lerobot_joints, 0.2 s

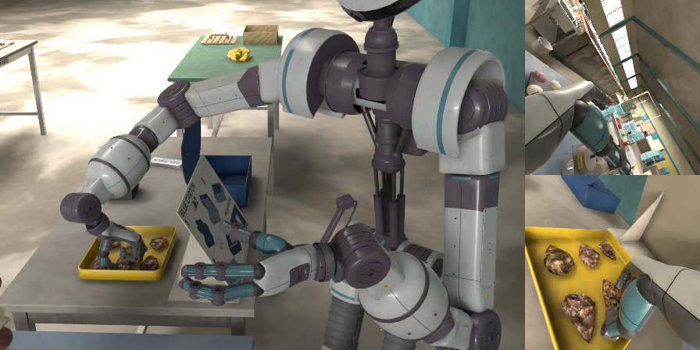R joints 21 73 -39 90 86 -96 -155, 364 -615 7, 5 -3 -100, -96 28 -6, 26, tips 25 25 134, 25 89 135, 9 55 81. L joints 17 13 -3 130 38 -46 84, 633 90 452, 41 -91 11, -91 -40 8, 119, tips 21 13 152, 30 -130 154, 6 -130 154. Torso joints 563. Base. Camera 1191 737 942, -67 -64 -39, -69 73 -1
{"right_j1.pos": 21.0, "right_j2.pos": 73.2, "right_j3.pos": -38.6, "right_j4.pos": 89.6, "right_j5.pos": 86.5, "right_j6.pos": -96.5, "right_j7.pos": -154.9, "right_grip.pos": 22, "right_thumb_x.pos": 24.6, "right_thumb_y.pos": 25.1, "right_thumb_z.pos": 134.4, "right_index_x.pos": 25.0, "right_index_y.pos": 88.6, "right_index_z.pos": 134.8, "right_middle_x.pos": 8.8, "right_middle_y.pos": 54.8, "right_middle_z.pos": 81.1, "left_j1.pos": 17.0, "left_j2.pos": 12.5, "left_j3.pos": -2.8, "left_j4.pos": 129.7, "left_j5.pos": 38.4, "left_j6.pos": -46.2, "left_j7.pos": 84.2, "left_grip.pos": 100, "left_thumb_x.pos": 21.4, "left_thumb_y.pos": 13.5, "left_thumb_z.pos": 151.9, "left_index_x.pos": 29.9, "left_index_y.pos": -129.6, "left_index_z.pos": 153.6, "left_middle_x.pos": 5.8, "left_middle_y.pos": -130.1, "left_middle_z.pos": 154.5, "t1.pos": 563.3, "forward.pos": 0.0, "left.pos": 0.0, "turn_left.pos": 0.0}

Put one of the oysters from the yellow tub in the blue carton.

{"right_j1.pos": 19.8, "right_j2.pos": 75.8, "right_j3.pos": -37.5, "right_j4.pos": 92.2, "right_j5.pos": 88.4, "right_j6.pos": -94.9, "right_j7.pos": -154.5, "right_grip.pos": 10, "right_thumb_x.pos": 25.2, "right_thumb_y.pos": 32.0, "right_thumb_z.pos": 131.7, "right_index_x.pos": 25.6, "right_index_y.pos": 82.8, "right_index_z.pos": 132.9, "right_middle_x.pos": 8.4, "right_middle_y.pos": 54.8, "right_middle_z.pos": 79.8, "left_j1.pos": 16.9, "left_j2.pos": 12.6, "left_j3.pos": -2.8, "left_j4.pos": 129.7, "left_j5.pos": 38.5, "left_j6.pos": -46.2, "left_j7.pos": 84.2, "left_grip.pos": 100, "left_thumb_x.pos": 21.3, "left_thumb_y.pos": 13.5, "left_thumb_z.pos": 151.9, "left_index_x.pos": 29.9, "left_index_y.pos": -129.5, "left_index_z.pos": 153.6, "left_middle_x.pos": 5.8, "left_middle_y.pos": -130.0, "left_middle_z.pos": 154.5, "t1.pos": 563.4, "forward.pos": -0.2, "left.pos": -0.2, "turn_left.pos": 0.0}
